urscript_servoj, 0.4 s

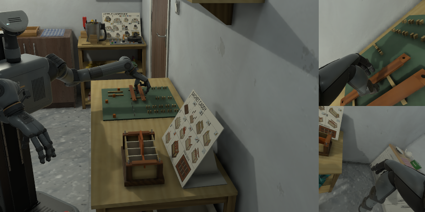R joints 25 65 5 124 62 -98 35, 535 -335 274, 0 0 -100, 100 0 0, 96, tips 17 -13 122, 29 106 123, 6 107 125, -18 107 121. L joints -31 49 53 85 59 -65 -7, 223 801 39, 0 0 -100, -78 -63 0, 37, tips 17 -20 124, 26 -73 125, 6 -74 125, -13 -40 67. Torso joints 540. Base. Camera 1363 -1011 879, -45 80 -40, 87 49 2
servoj([0.4382, 1.1415, 0.0812, 2.1663, 1.0880, -1.7018, 0.6171]) # right
rq_move(0) # right
set_thumb([0.017, -0.013, 0.122]) # right
set_index([0.029, 0.106, 0.123]) # right
set_middle([0.006, 0.107, 0.125]) # right
set_ring([-0.018, 0.107, 0.121]) # right
servoj([-0.5448, 0.8473, 0.9291, 1.4882, 1.0368, -1.1298, -0.1205]) # left
rq_move(157) # left
set_thumb([0.017, -0.020, 0.124]) # left
set_index([0.026, -0.073, 0.125]) # left
set_middle([0.006, -0.074, 0.125]) # left
set_ring([-0.013, -0.040, 0.067]) # left
set_torso([0.540])
set_base([0.000, 0.000, 0.0000])

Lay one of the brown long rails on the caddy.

servoj([-0.5374, 0.8356, 0.9151, 1.4775, 1.0295, -1.1105, -0.1298]) # left
set_base([0.000, 0.000, 0.0001])
